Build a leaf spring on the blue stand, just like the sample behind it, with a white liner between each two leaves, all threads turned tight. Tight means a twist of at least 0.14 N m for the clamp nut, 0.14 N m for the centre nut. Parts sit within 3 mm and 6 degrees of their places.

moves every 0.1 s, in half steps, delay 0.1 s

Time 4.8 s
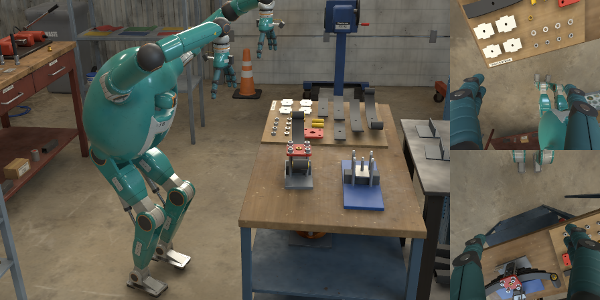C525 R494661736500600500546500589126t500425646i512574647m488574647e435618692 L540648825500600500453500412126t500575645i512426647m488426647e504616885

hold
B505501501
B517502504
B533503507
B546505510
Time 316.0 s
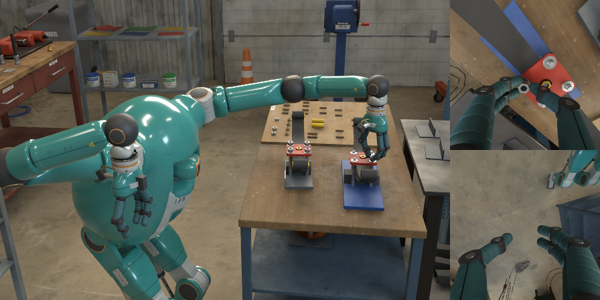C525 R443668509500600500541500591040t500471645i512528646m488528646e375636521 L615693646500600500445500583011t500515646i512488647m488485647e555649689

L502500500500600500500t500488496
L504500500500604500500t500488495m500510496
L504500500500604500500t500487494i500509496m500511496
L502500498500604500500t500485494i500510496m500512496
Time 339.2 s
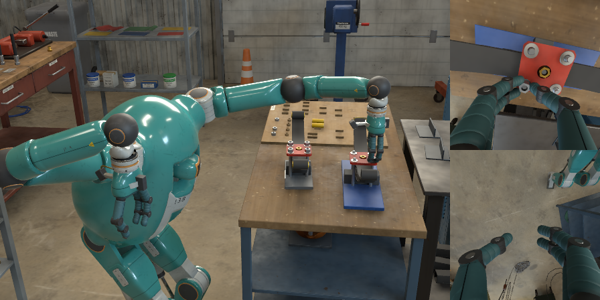C525 R443668509500600500541500591040t500471645i512528646m488528646e375636521 L615694647500600500512500599010t500515645i512490647m488486647e555649688

L504500498500604500500t500487494i500512494m500510496
L502500498500604500500t500486493i500512494m500511495
L502500498500602500500t500484493i500513494m500513495
L502500496500602500500t500483491i500514493m500514494
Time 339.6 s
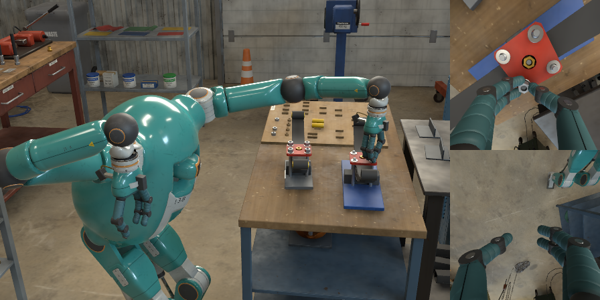C525 R443668509500600500541500591040t500471645i512528646m488528646e375636521 L616694647500600500578500562007t500513645i512492646m488487646e555649688

L502500496500604500500t500483492
L500500496500604500500
L500498496500604500500
L498498496500602502500
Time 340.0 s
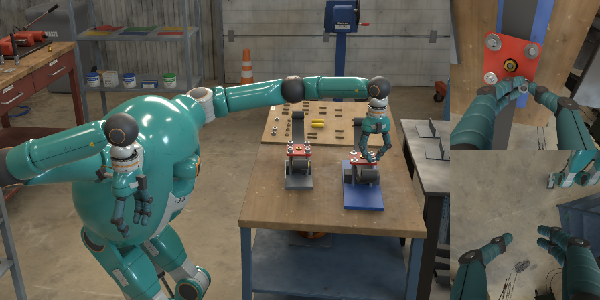C525 R443668509500600500541500591040t500471645i512528646m488528646e375636521 L616694646500600500600500490006t500513645i512492646m488487646e555649688

L498500496500604500500
L498500496500604500500
L496498496500604500500
L496498496500602500500
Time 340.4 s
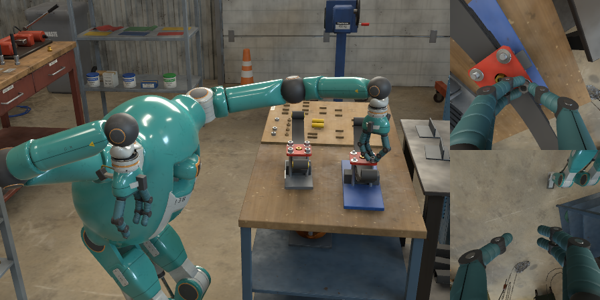C525 R443668509500600500541500591040t500471645i512528646m488528646e375636521 L616694646500600500564500423006t500513645i512492646m488488646e555649688

L496500498500602502500
L496500498500604502500
L496500498500604500500
L496500500500604500500i500513495m500512495
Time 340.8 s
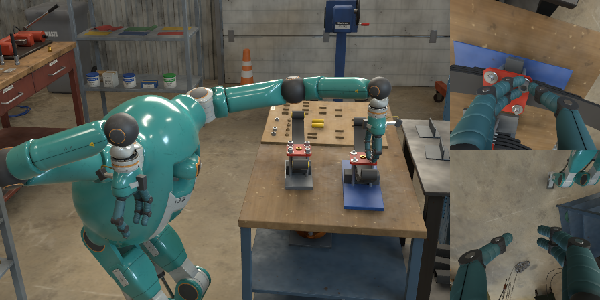C525 R443668509500600500541500591040t500471645i512528646m488528646e375636521 L616694646500600500492500400006t500512645i512492646m488488646e555649687

L496500500500604500500
L496500502500604502500
L496500502500602502500
L498500502502604502500
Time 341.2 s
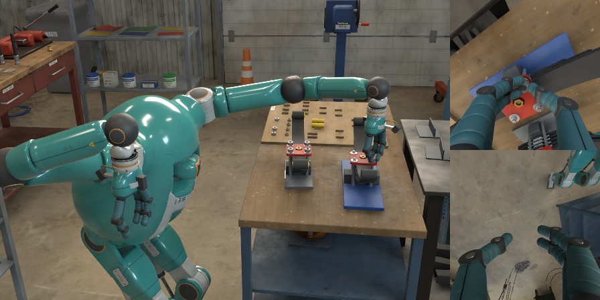C525 R443668509500600500541500591040t500471645i512528646m488528646e375636521 L615694646501600500425500434006t500512645i512491646m488488646e555650689

L498500502500604500500
L500500500500468500500
Li500515493
hold
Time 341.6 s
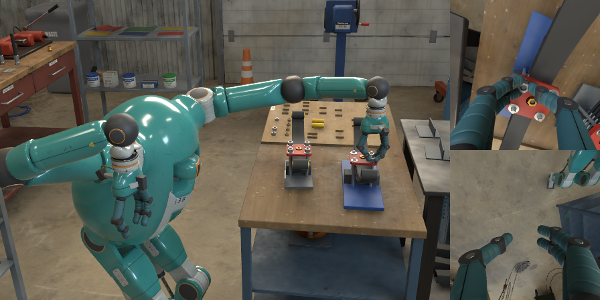C525 R443668509500600500541500591040t500471645i512528646m488528646e375636521 L615694646501600499404500472006t500512645i512492646m488488646e555650689

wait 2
Lt500490496i500507497m500508497
Lt500498499i500501499m500501499
Lt500501500i500499500m500499500
Lt500502500i500498500m500498500
Lt500503500i500496500m500497500
Lt500506500i500491500m500495500
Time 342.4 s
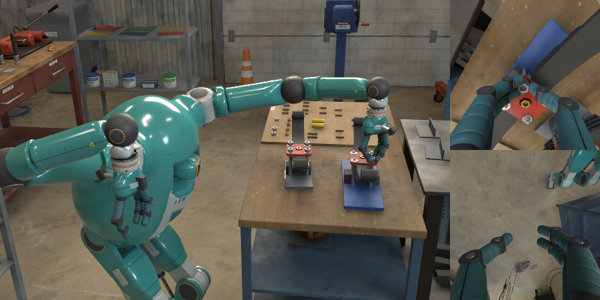C525 R443668509500600500541500591040t500471645i512528646m488528646e375636521 L615694646500600500411500455009t500514645i512492646m488486646e555650688

Li500489500m500494500
Li500489500m500496500
Li500494500m500500501
Li500499500
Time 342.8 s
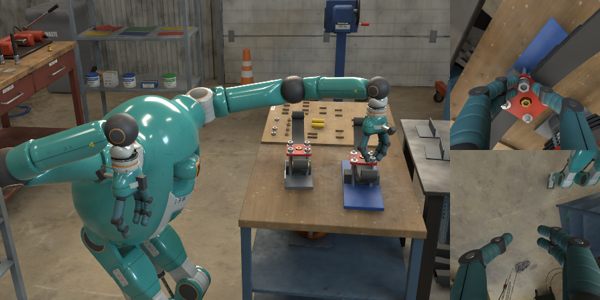C525 R443668509500600500541500591040t500471645i512528646m488528646e375636521 L615694646500600500411500455022t500520645i512481646m488480646e555650688

Li500502500
hold
hold
L500474502
L500450502
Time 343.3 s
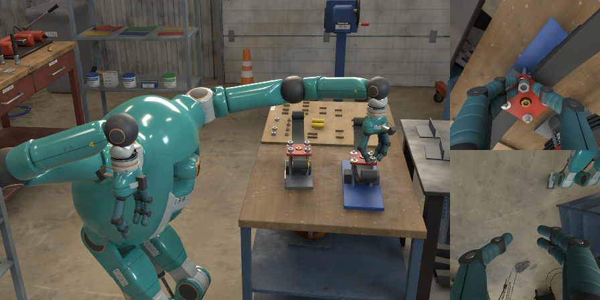C525 R443668509500600500541500591040t500471645i512528646m488528646e375636521 L615693646500600500411500455022t500520645i512481646m488481647e555650688

L500448502
L500462500
L500480500
L500494500
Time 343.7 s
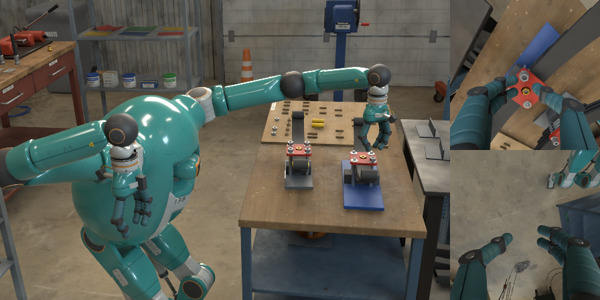C525 R443668509500600500541500591040t500471645i512528646m488528646e375636521 L615684646500600500411500455022t500520645i512481646m488481647e555645686

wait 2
B500499501
B501495511
B503489527
B505484540
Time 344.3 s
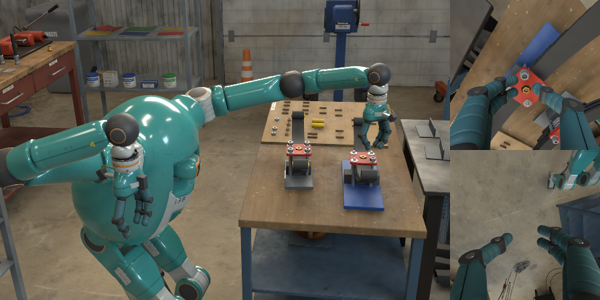C525 R445667509500600500540500592040t500471645i512528646m488528646e376636520 L615683648500600500411500454022t500520645i512481646m488481647e554644686

B505483540
B504487528
hold
hold
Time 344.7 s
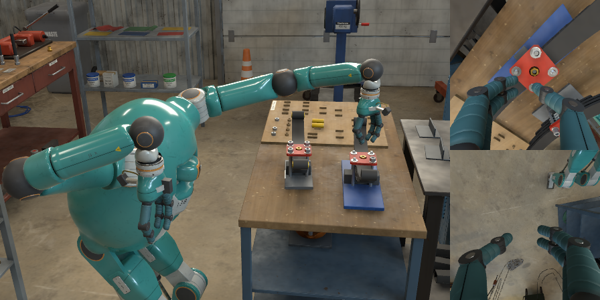C525 R458668504500600500530500596040t500471645i512528646m488528646e389636508 L612683660500600500417500444022t500520645i512481646m488481647e547644693

hold
hold
hold
hold
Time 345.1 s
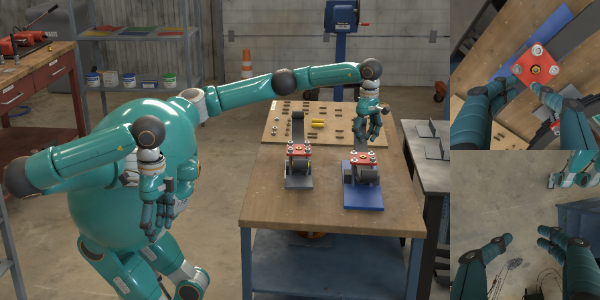C525 R458668504500600500530500596040t500471645i512528646m488528646e389636508 L612683661500600500417500445022t500520645i512481646m488481647e548644693

hold
L495478511500492500500
L485454524500482500500
L472442551500472500500
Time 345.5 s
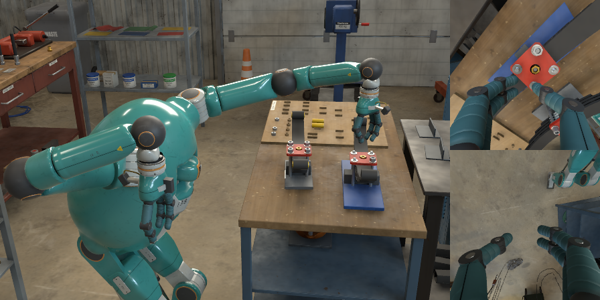C525 R458668504500600500530500596040t500471645i512528646m488528646e389636508 L612682662500600500418500443022t500520645i512481646m488481647e547644693

L459446576500464500500
L449452593498460500500e464474603
L442462602498458500500e451474609
L439470606500458502500
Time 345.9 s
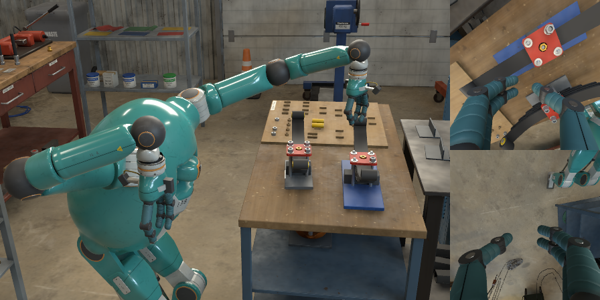C525 R458668504500600500530500596040t500471645i512528646m488528646e388636508 L604670676501600500435501424022t500520645i512481646m488481647e542638710

L439478606500458502500
L439480608500458502500
L439488610500458502500
L439494610500458502500
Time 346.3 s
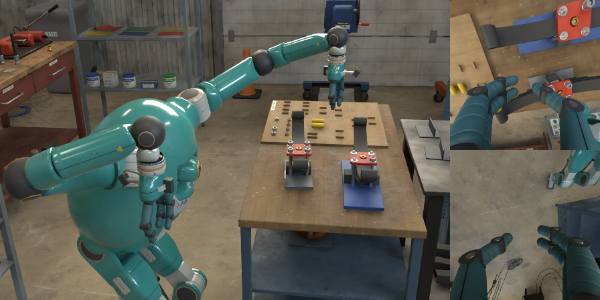C525 R458668504500600500530500596040t500471645i512528646m488528646e389636508 L590665700501600500462500407022t500520645i512481646m488481647e529636731

L439498608500458502500
L439504608500460502500
L439510608500458500500
L439516608500458500500
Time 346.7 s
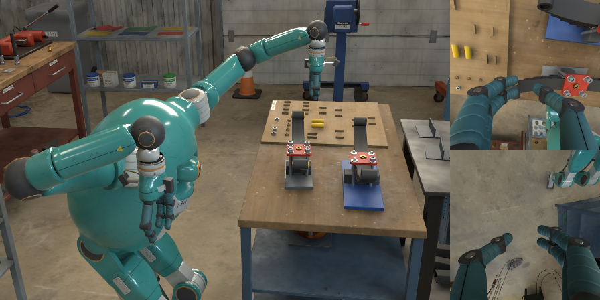C525 R458668504500600500530500596040t500471645i512528646m488528646e389636508 L577664724500600500493500400022t500520645i512481646m488481647e513636747

L439520608500458500500
L441530606502458500500
L442538604502458502500
L442548600500460502500
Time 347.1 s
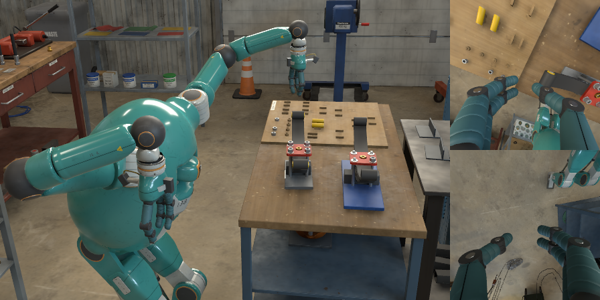C525 R458668504500600500530500596040t500471645i512528646m488528646e389636508 L563669747501600500525500403022t500520645i512481646m488481647e494636756

L445558596500458500500
L452572587502458500500e442504511
L457584576502460500500e455508509
L467590557500464498500e467506506
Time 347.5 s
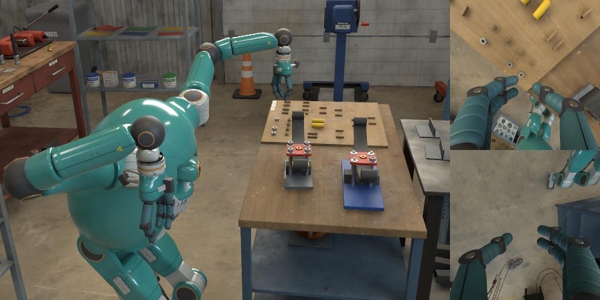C525 R458668504500600500530500596040t500471645i512528646m488528646e389636508 L552682768500600500555500416022t500520645i512481646m488481647e479635759

L475588541502466498500e479504504
L485576524502472500500e492506503
L493562511500478500500
L498544504
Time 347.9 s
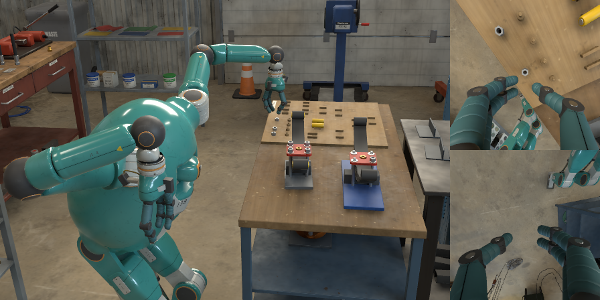C525 R458668504500600500530500596040t500471645i512528646m488528646e388636508 L546701777500600500574500433022t500520645i512481646m488481647e474637760

L498530502500496500500
L500514502
hold
L500500500
